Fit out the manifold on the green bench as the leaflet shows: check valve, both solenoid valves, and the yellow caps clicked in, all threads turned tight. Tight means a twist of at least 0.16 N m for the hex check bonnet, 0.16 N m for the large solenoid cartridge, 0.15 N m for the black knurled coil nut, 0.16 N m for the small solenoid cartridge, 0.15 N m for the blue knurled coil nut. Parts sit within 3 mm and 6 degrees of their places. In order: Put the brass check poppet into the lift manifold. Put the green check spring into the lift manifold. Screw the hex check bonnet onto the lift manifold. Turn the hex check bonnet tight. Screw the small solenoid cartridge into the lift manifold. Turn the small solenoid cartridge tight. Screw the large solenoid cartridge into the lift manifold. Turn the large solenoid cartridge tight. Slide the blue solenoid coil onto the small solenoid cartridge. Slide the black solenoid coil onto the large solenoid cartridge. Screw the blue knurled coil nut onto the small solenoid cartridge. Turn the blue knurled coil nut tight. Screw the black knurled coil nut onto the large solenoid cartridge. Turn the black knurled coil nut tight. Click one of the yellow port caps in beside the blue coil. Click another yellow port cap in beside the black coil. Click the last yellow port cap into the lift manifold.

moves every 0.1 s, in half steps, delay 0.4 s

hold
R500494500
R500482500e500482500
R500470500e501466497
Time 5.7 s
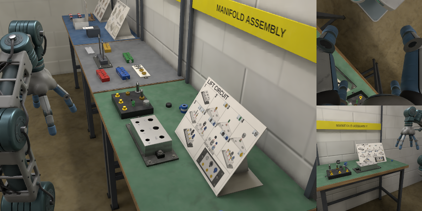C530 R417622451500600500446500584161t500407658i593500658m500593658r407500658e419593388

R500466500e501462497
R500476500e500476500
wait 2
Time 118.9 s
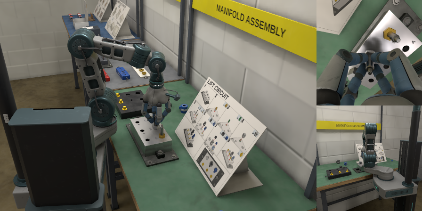C530 R505671526499600500403499477017t500483657i518500657m500519657r483500658e435587524

R500500500500450500500
R500500500500402500500
R499500498500380500500e496506477
R499500498502378499500
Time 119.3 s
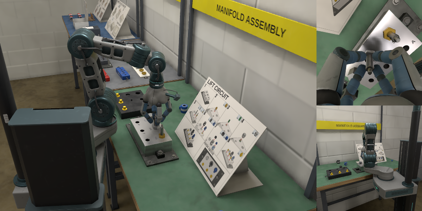C530 R505671526500600500403500477025t500478657i522500657m500522657r478500658e435587524

R500500500502378499500
R500500500500378500500
R500500500500378500500
R500500500500378500500e506506465
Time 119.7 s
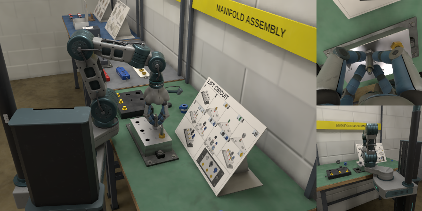C530 R504671526500600500438500422025t500478657i522500657m500522657r478500658e435588522

R500500500500378500500
R499500498500378500500
R500500500501378502500
R500500500501378502500
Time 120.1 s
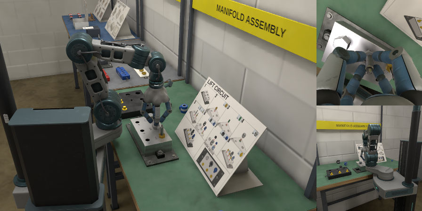C530 R504671526500600500522500402025t500478657i522500657m500522657r478500658e435589517

R500500500500378500500
R500500500500378500500e514504454
R500500500500378500500
R502500499501378502500
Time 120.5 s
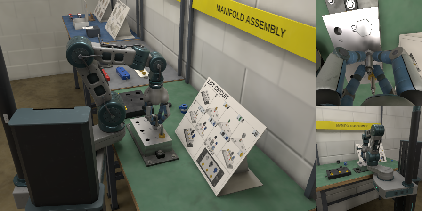C530 R504671526500600500590500456025t500478657i522500657m500522657r478500658e436590509

R500500500500380500500
R498500501500380500500
R500500500500378500500
R500500500500378500500
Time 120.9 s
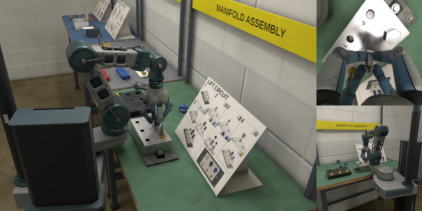C530 R505671526500600500591500542025t500478657i522500657m500522657r478500658e439591500

R500500500500378500500
R500498500500378500500
R500498500500378500500
R500500500500378500500
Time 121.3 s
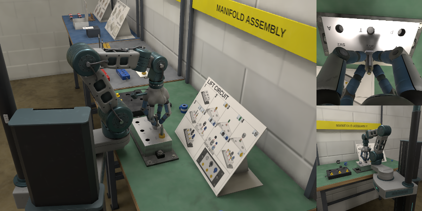C530 R504671526500600500525500597025t500478657i522500657m500522657r478500658e443591492

R500500500500380500500
R500500500500380500500
R500500500501378502500
R500500500501378502500t500504500i496500500m500495500r505500500
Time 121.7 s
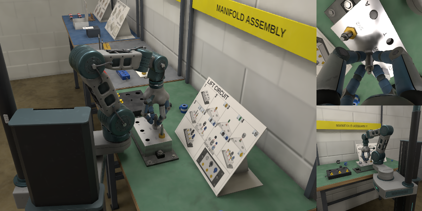C530 R504671526500600500441500581025t500478657i522500657m500522657r478500658e447590485

R500500500502378499500
R500500500502386499500t500504500m500495500r505500500
R500500500500428500500t500504500i496500500m500495500r505500500
R500500500500472500500t500504500i496500500m500495500r505500500
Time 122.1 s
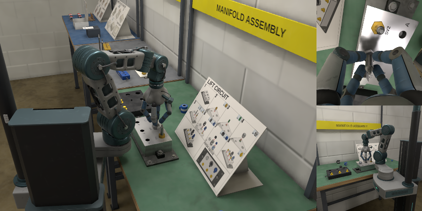C530 R504671526499600500400499506025t500478657i522500657m500522657r478500658e452589480

Rt500504501m500500499r501500500
Rt500504498i494500497m500492496r507500496
Rt500513492i480500488m500478487r522500487
R500500500500528500500t500521486i469500478m500466477r534500476
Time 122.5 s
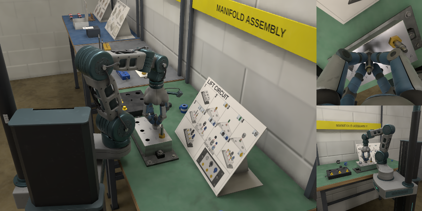C530 R504671526500600500417500444015t500483657i518500657m500517658r483500658e455588477

R500500500500574500500t500523484i466500475m500463473r536500473
R500498500500608500500t500520487i470500479m500467477r533500477
R500498500500620500500t500522486i467500476m500464474r535500474
R500498500500622500500
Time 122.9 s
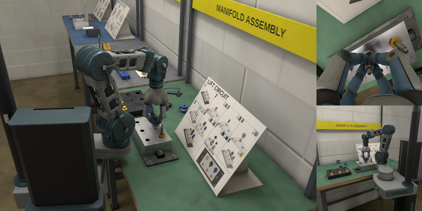C530 R504671526500600500416500445011t500485657i515500656m500515657r485500657e455588477

R500498500498622501500
R498498501498622501500e485504519
R498498501497624499500
R498498501499622498500
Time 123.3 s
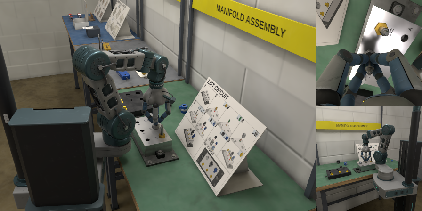C530 R504672526500600501402500518010t500486656i515500656m500515657r486500657e452589480

R498498501500622500500
R500498500500622500500
R500498500498622501500
R498498501498622501500
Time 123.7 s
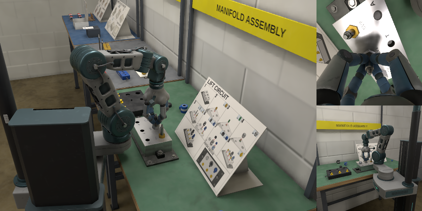C530 R504672526500600500452500588010t500486656i515500656m500515657r486500657e448590484

R500498500500622500500
R500498500500622500500
R501498502500622500500
R501498502498622501500
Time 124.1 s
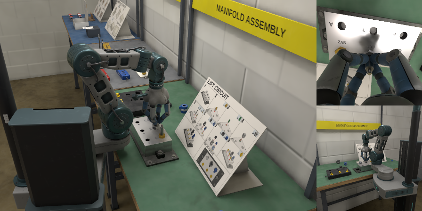C530 R504672526500600500538500593010t500486656i515500656m500515657r486500657e443591491

R501498502500622500500
R501498502500622500500e490496535
R501498502500622500500
R501498502500622500500
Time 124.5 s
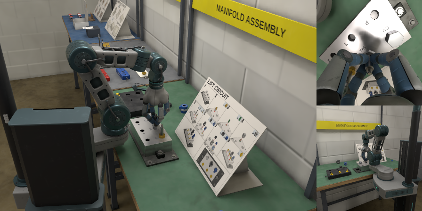C530 R504672526500600500596500529010t500486656i515500656m500515657r486500657e439591500

R500498500500622500500
R500498500500622500500
R500498500500622500500
R500498500500622500500
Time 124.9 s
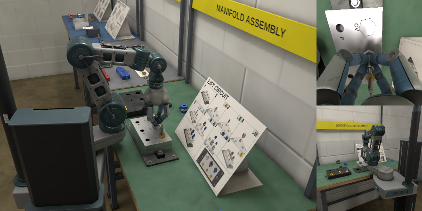C530 R504672526500600500583500444010t500486656i515500656m500515657r486500657e437590508

R500498500500622500500e498496522
R500498500500622500500
R500498500500622500500
R500498500499622498500t500511494i482500490m500481489r519500489
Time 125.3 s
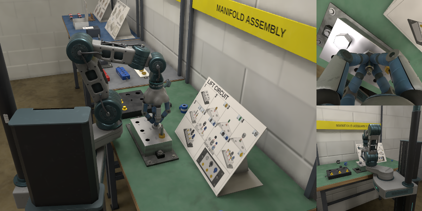C530 R504672526500600500509500400010t500486656i515500656m500515657r486500657e435589516

R500498500499622498500t500499500i499500500m500499500r499500500
R500498500500596500500t500498500i502500500m500502500r498500500
R500498500500548500500t500496500i504500500m500504500r496500500
R500500500
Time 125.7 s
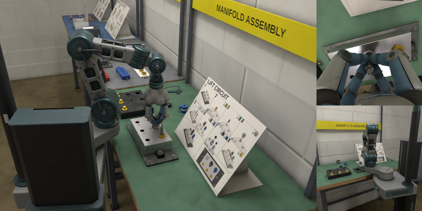C530 R504672526499600500429500430010t500486656i515500656m500515657r486500657e435588521

hold
R500500500500500500500t500499500m500503500r497500500
R500500500t500498500i502500500r497500500
Rt500498501i502500501
